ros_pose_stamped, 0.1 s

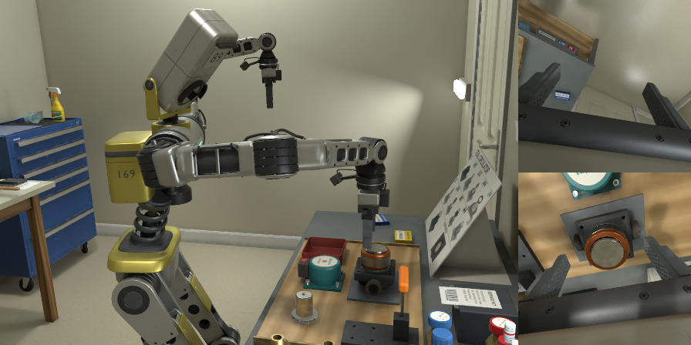R 533 -185 149, -1 0 -100, 28 96 0, 100. L 311 448 404, 0 0 -100, 0 100 0, 110. Base. Camera 288 -1325 615, -1 97 -25, 100 0 -4
right_pose: {position: {x: 0.5326, y: -0.1855, z: 0.1495}, orientation: {x: -0.139, y: -0.990, z: -0.001, w: 0.003}}
right_gripper: {position: 0.0998}
left_pose: {position: {x: 0.3112, y: 0.4479, z: 0.4039}, orientation: {x: -0.001, y: 1.000, z: 0.000, w: 0.000}}
left_gripper: {position: 0.1100}
base: {forward: 0.0000, left: 0.0000, turn_left: 0.000}

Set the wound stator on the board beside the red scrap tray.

right_pose: {position: {x: 0.5479, y: -0.1904, z: 0.1205}, orientation: {x: -0.139, y: -0.990, z: 0.001, w: -0.001}}
left_pose: {position: {x: 0.3113, y: 0.4479, z: 0.4039}, orientation: {x: -0.001, y: 1.000, z: 0.000, w: 0.000}}
base: {forward: -0.0001, left: 0.0000, turn_left: 0.000}
